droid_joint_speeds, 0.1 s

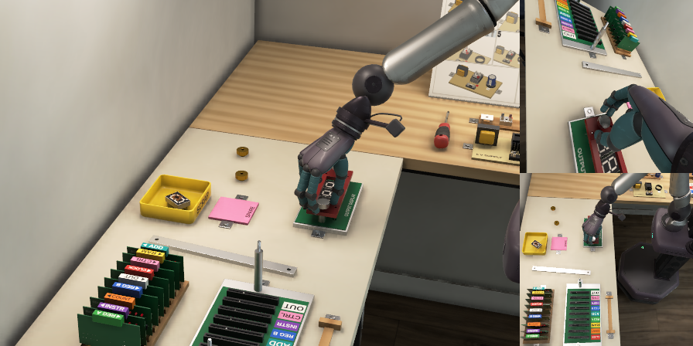R joints 23 25 49 108 8 26 -47, 479 219 55, -1 -1 -100, 52 85 -1, 33, tips 15 23 125, 24 71 125, 6 71 125, -9 40 65, -21 39 59. Torso joints 545. Base. Camera 2 1535 898, 37 -79 -49, -90 -43 2

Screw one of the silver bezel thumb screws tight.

[-0.07, 0.79, 0.31, -0.79, -0.48, 1.39, -1.31, 0.66, 0.000, 0.000, 0.000, 0.000, 0.000, 0.000, 0.000, 0.000, 0.000, 0.000, 0.000, 0.000, 0.000, 0.000, 0.000, 0.000, 0.000, 0.000, 0.00]
